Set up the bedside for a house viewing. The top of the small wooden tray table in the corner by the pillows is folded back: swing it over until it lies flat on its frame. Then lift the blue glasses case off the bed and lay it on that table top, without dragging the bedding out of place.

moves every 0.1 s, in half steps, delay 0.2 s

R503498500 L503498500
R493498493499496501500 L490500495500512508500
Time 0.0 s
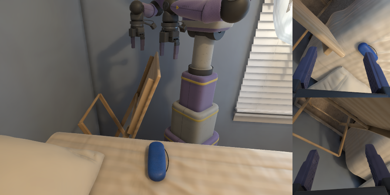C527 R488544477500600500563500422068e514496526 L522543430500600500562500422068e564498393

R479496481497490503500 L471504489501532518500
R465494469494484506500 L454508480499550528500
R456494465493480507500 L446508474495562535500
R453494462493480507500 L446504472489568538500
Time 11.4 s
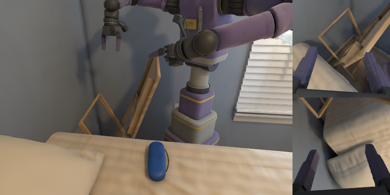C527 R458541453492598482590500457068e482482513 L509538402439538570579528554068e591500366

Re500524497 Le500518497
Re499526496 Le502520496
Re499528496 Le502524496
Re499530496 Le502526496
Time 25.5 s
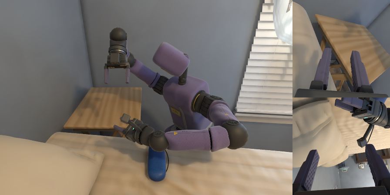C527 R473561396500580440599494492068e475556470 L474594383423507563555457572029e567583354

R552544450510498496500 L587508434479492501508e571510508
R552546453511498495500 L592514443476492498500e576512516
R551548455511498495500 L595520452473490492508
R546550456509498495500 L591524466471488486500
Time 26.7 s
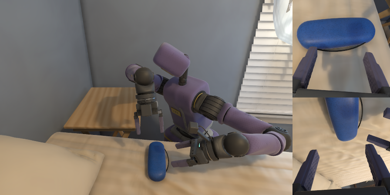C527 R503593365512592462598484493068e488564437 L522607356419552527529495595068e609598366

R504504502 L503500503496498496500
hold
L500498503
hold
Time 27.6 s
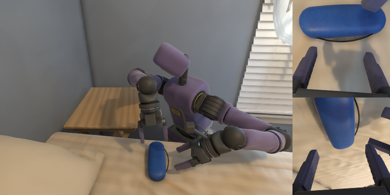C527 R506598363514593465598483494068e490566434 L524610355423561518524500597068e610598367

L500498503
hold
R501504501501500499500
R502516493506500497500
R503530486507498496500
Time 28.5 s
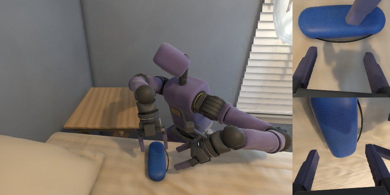C527 R506605360517594470598480494068e492571429 L523610355423561518524500597068e610598366

R506532503499500499500
R507526504
R506518503
R504512504
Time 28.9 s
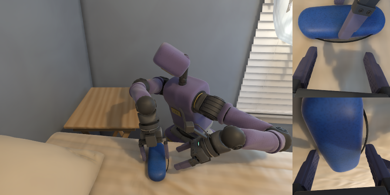C527 R507614358519594473598479495068e493576427 L523610355423561518524500597068e610598366

R503506506
hold
R501500504500500500460
R501500504500500500460
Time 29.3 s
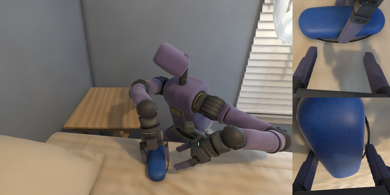C527 R508616358519594472598479495068e492577427 L523610355423561518524500597068e610598366

R501500504500500500460
R501498504500500500490
R500498506500500500490
R500500506500500500490
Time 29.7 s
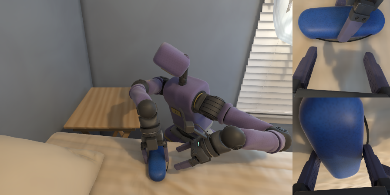C527 R508616358519594473598479495060e492577427 L523610355423561518524500597068e610598366

R501500504500500500490
hold
hold
hold
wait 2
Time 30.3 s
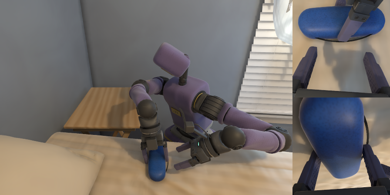C527 R508616358519594473598479495060e493577427 L523610355423561518524500597068e610598366

R500492506
R500484506
R498478504
R498474504
R498474504
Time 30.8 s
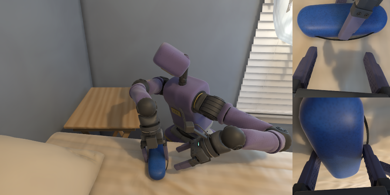C527 R508614358519594473598479495060e493577427 L523610355423561518524500597068e610598366

R497474506
R497476506499500501500
R497478506
R500486506
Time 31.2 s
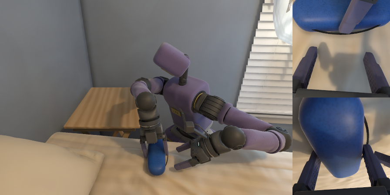C527 R507609358519594473598479495060e495575426 L523610355423561518524500597068e610598366

hold
hold
hold
hold
hold
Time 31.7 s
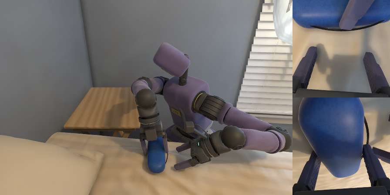C527 R507607358519594473598479495060e496574426 L523610355423561518524500597068e610598366

hold
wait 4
R500498506500500497500 L497500506
R500498506500500494500 L493502507501500501500
R498498507499500493500 L490502507
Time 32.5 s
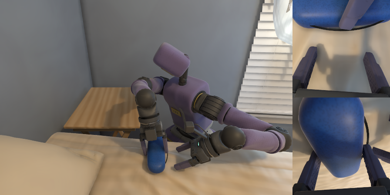C527 R507607358519594473598479495060e496574426 L523610355423561518524500597068e610598366

R498498507497500494500 L490502507500498500500
R500498506499500493500 L491504508500498500500
R500498506500500494500 L493502507500498503500
R498498507500500494500 L491502505
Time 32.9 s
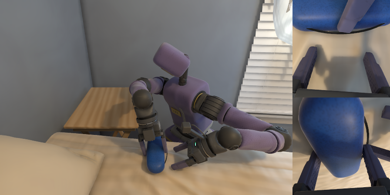C527 R507607358524593472596474495060e495575427 L521611356423561518523500597068e609597366

R498496507499500493500 L491502505
R498496507499500493500 L491502505
R500498508500500494500 L491502505500500503500
R500498508500500494500 L490504507
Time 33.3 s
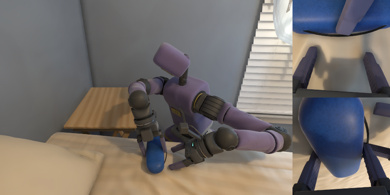C527 R506607358529592472595469495060e495576426 L519612357422560518522500598068e608596365

R500498508499500493500 L490504507
R500498508499500493500 L491502505
R500496508500500494500 L491502505501500501500
R501496507499500496500 L490504507
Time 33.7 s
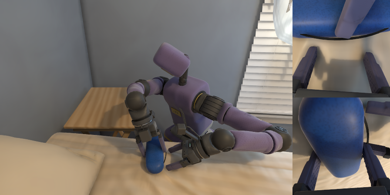C527 R506607358534590472593464495060e494577426 L517613358421559518522500598068e608596365

R500498508499500496500 L487504507
R500498508500500494500 L487504507500502503500
R498496507500500494500 L486504508
R501496507499500496500 L487506510
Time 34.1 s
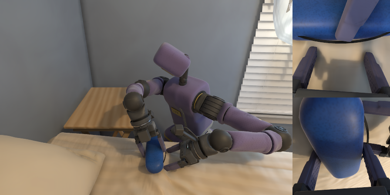C527 R506607358537589472592460495060e493577426 L515614358421558517521500598068e607595364

L487506510
R501494510497498494500 L487508510
L487508510501502501500
R503494509 L487510510
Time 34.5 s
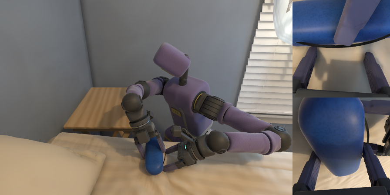C527 R505607358539588472591458495060e494578426 L513615358420558517521500598068e606594363

R503492509499500499500 L488510511
R501498510500500500500 L500498503500500500500
R500496508499500499500 L501496507500502500500
hold
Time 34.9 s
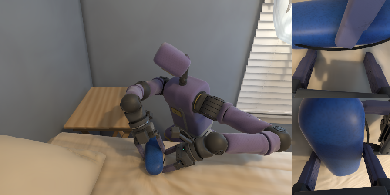C527 R505608358540587473590457495060e494579426 L512616358420557516520500598068e605594363

hold
hold
R501494510
hold
hold
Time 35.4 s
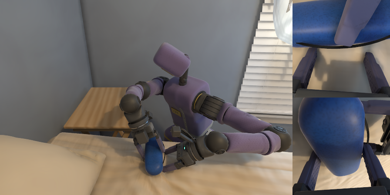C527 R505608358541587473590456495060e494579426 L513615358420557516520501598068e605594363

hold
R501492510497500500500 L495504510501504499500
L497508511
L498512510
L497514508
L495514510
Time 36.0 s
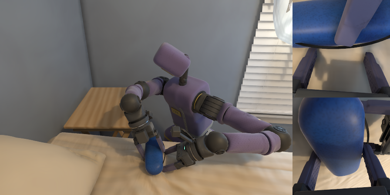C527 R505608358541587472590456495060e493579426 L513615358420557517521501598068e605594363

L498516510
L498516510
hold
hold
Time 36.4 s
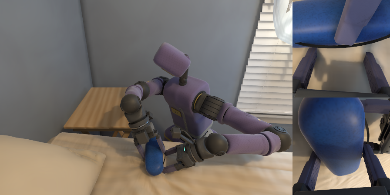C527 R505608358541587472590456495060e493579426 L513617358419557517521501598068e606595363

hold
hold
R498484513
R498482513
R498480513
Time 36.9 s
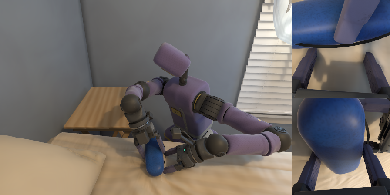C527 R505608357541587472590457495060e493579426 L513617358419556517521501598068e606595363

R498484513
R498486516
R500486517
R498486516
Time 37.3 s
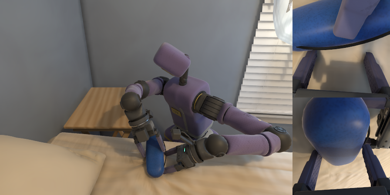C527 R505606358540587471590457494059e493578427 L513618358420557517521500598068e606595363

R498486516
R497488514
R495490513
R495488510
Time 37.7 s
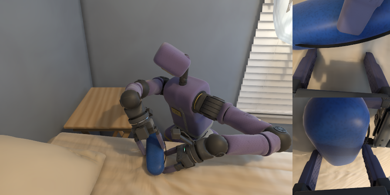C527 R505604359541587471590456495058e492577427 L513617359420557518522500598068e606594363

hold
R497490511
hold
hold
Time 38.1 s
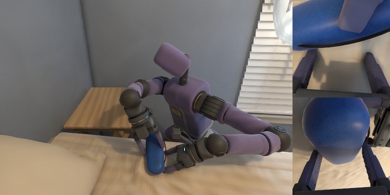C527 R505604359541587472590456496058e493577427 L513617359420557518522500598068e605594363

hold
hold
hold
hold
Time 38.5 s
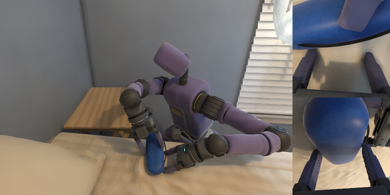C527 R505604359541587472590456495058e493577427 L513617359420557518522500598068e605594363

hold
hold
hold
R501498510500500500460
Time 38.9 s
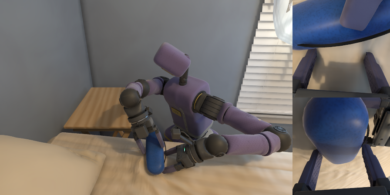C527 R505604359541587472590456495058e493577427 L513618359420557518522500598068e605594363

R504502507500500500460
R503502506500500500460 L496500504
R501500507500500500463
R501500507
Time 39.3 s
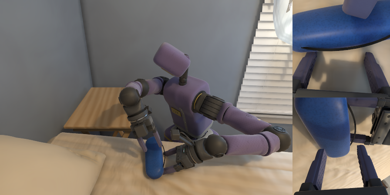C527 R505603359541587471590456495037e492576427 L513618359420558518522500598068e605594363

hold
hold
hold
hold
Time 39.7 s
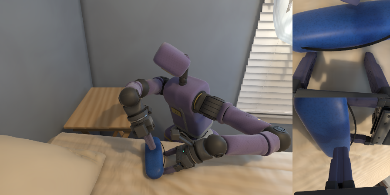C527 R505603359541587472590456495000e493576427 L513618359420558518522500598068e605594363

hold
hold
hold
hold
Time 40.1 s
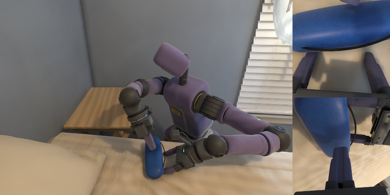C527 R505603359541587472590456495000e493577427 L513618359420558518522500598068e605594363

hold
hold
hold
hold
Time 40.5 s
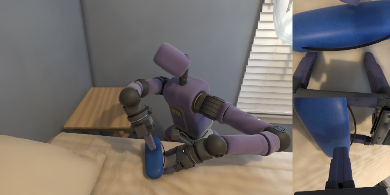C527 R505603359541587472590456495000e493577427 L513618359420558518522500598068e605594363

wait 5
R503498511498500510540 L511490503497500491500
R504498518497500523540 L524478502496500482500
R504498521495500527540 L531476501494500476500
R505498520495500524540 L535476500492500471500
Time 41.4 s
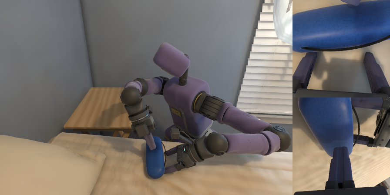C527 R505603360536589471592461496000e491576428 L514617359423562518522499598068e605594363

R505498520495502524540 L542476498492500471500
R504498518496502525533 L547478497492500471500
R504496518496500525500 L548478496494500470500
R502496517497500523500 L547478497498494472500
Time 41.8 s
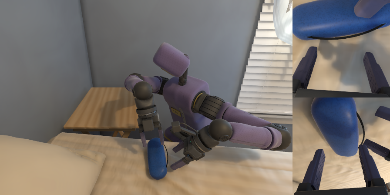C527 R505603364518593467598480496056e487572433 L523612358438577514522500598068e605592363

R501498513497500514500 L530486499519460476500
L510494502541426483500
L501498501551410487500
L500498503553406489500
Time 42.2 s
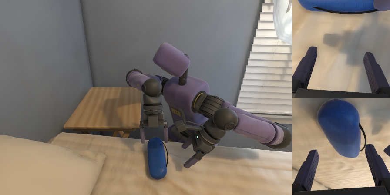C527 R506602366505594465600493496068e486568436 L530609357451586511500488599068e604591363

L501498504553406489500
L501498501551408487500
L501498501551408487500
L500498503553406489500
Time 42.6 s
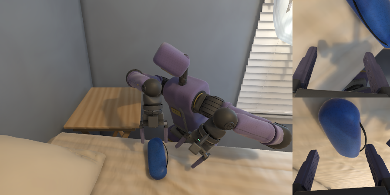C527 R506602366505594465600493496068e486568436 L530609357451586511436456563068e604591363

L500498503553406489500
L500500503553408489500
L500498503551408487500
L501498504551406487500
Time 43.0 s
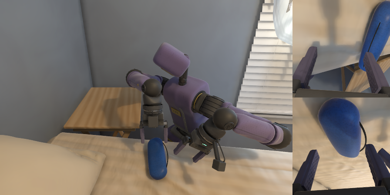C527 R506602366505594465600493496068e486568436 L530609357451587511413453487068e604590362

L501498504553406489500
L501498501548414490500
L501498501530448494500
L500498503511482497500
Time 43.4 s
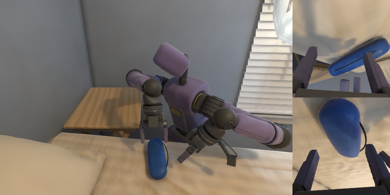C527 R506602366505594465600493496068e486568436 L530609357451587511445479419068e604590362

hold
hold
hold
hold
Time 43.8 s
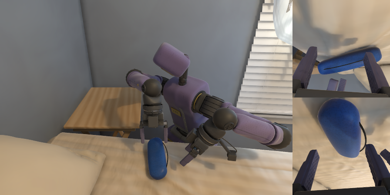C527 R506602366505594465600493496068e486568436 L530609357452587511458488410068e604590362

hold
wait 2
R498502510500498486500e490506504
R497508514499494473500e473522512
R498512513499492470500
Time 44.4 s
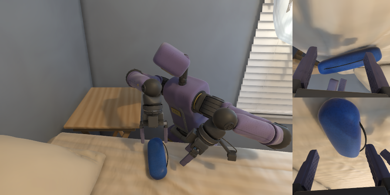C527 R506603366507594466600492496068e486568436 L530609357451587511458488410068e604590362

R501514510501492472500
R506522503501494477500
R508528500499496484500
R510530496
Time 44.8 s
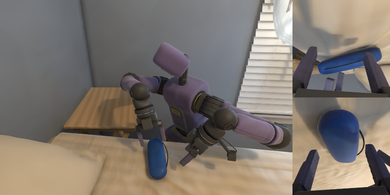C527 R505606368529590467595470502068e481573438 L530609357452587511458488410068e604590362

R510528496
R511524495
R509522495
R504512499
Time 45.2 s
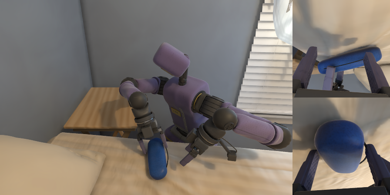C527 R508612367533588467594466503068e479578437 L530609357451587511458488410068e604590362

R503502503
hold
R500498503500500500460
R500498503500500500460
R501498504500500500460
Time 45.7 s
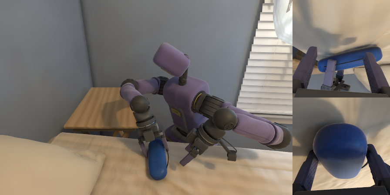C527 R508615366533588467594466503068e480580436 L530609357452587511458488410068e604590362

R501500504500500500490
R500500503500500500490
R500498503499500501490
R501498504499500501490
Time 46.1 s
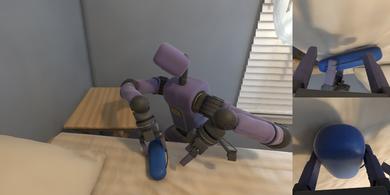C527 R508615366533588467594466502058e480580436 L530609357452587511458488410068e604590362

hold
hold
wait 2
R500492503497500491500
R499486501493502484500
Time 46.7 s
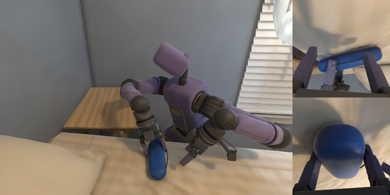C527 R508615366533588467594466502058e480580436 L530609357452587511458488410068e604590362

R499484501492504483500
R500480500492504483500
R499482501493502481500
R499482501493502481500
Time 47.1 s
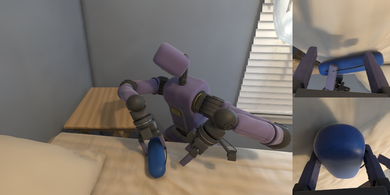C527 R508612366541583463590457502058e478581438 L530609357452587511458488410068e604590362

R499482501492504483500
R500482503493504484500
R500488503496502490500
hold
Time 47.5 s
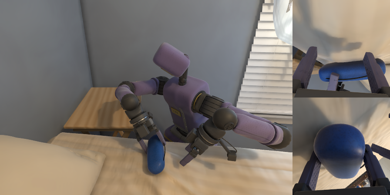C527 R508609365551575458584445503058e475584440 L530609357451587511458488410068e604590362

hold
hold
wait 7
R500502503503500503500 L500498503477540505488
R500506503508500506500e512490492 L500498503454580510476
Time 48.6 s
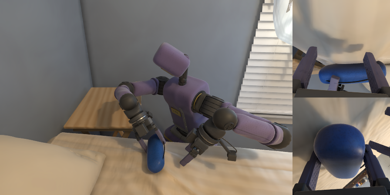C527 R508608365553573457582443503058e475585441 L530609357452587511458488410068e604590362

R500508503510500507500 L500498503447592511500
R498506504508500509500 L501498504449592513480
R498508504508500509500 L500498503447594514500
R498508504508500509500 L501498501446594513487
